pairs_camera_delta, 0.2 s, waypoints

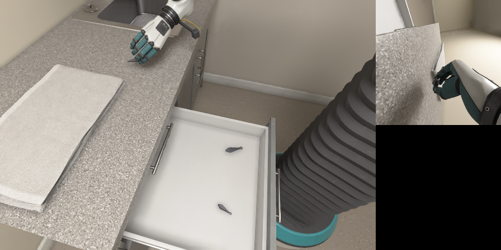R -159 -231 675, -73 47 50, -6 68 -73, 11, tips 13 34 124, 21 61 126, 4 58 125, -12 54 122, -28 56 109. Camera 763, 4 -58 -81

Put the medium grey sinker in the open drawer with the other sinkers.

position x=+0 y=-3 z=-4 rotation rx=-0.4 ry=-0.2 rz=-0.5 grip=-11 thumb thumb_x=+2 thumb_y=+14 thumb_z=-5 index index_x=+0 index_y=-10 index_z=-3 middle middle_x=+0 middle_y=-1 middle_z=-1 ring ring_x=+0 ring_y=+1 ring_z=+0
